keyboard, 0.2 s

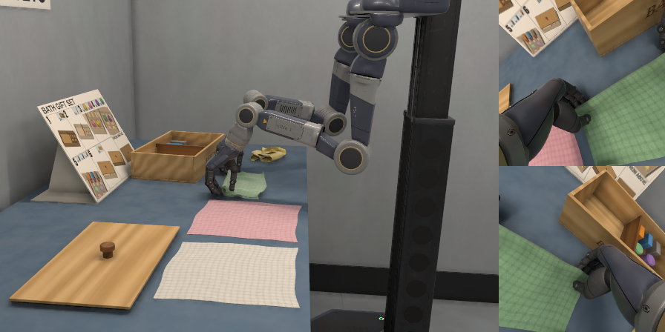R -49 454 1669, 19 98 -8, -98 19 9, 24, tips 15 28 124, 21 66 125, 3 68 126, -13 66 122, -29 68 110. L -62 453 1456, 20 98 5, 98 -20 -8, 21, tips 15 -28 124, 21 -65 126, 4 -64 125, -13 -65 122, -29 -68 110. Base. Camera 475, 0 26 97, 100 -2 0

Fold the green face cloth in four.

R> a2 r3 j2 z10 ring 0 3 -1 little 0 2 -1 L> a3 r3 j1 z13 index 0 -2 0 middle 0 2 0 ring 1 0 -1 little 1 -4 -1
